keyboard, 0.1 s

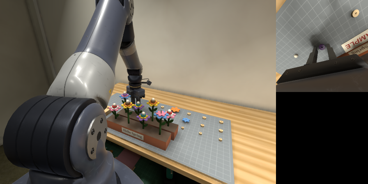R -18 389 694, 0 100 0, 64 0 -77, 33. Base. Camera 421, -1 39 92, 100 1 0

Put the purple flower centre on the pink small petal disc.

> f2
